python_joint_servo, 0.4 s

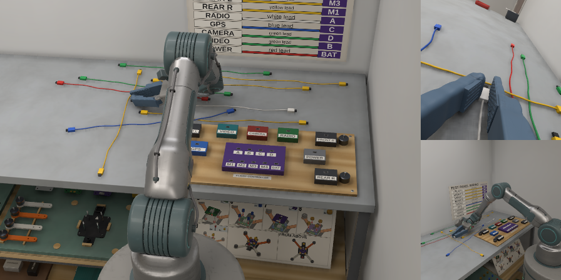R joints 23 57 82 77 74 37, 709 -34 798, 37 86 -35, 93 -36 10, 11. Torso joints 27. Base. Camera -881 94 1964, 74 -17 -65, -24 -97 -3
arm.servo_j([0.399, 0.988, 1.440, 1.338, 1.299, 0.641])
arm.gripper.move(0.011)
torso.move(0.027)
base.move(0.000, 0.000, 0.000)

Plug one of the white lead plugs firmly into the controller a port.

arm.servo_j([0.403, 0.951, 1.456, 1.332, 1.294, 0.657])
arm.gripper.move(0.000)
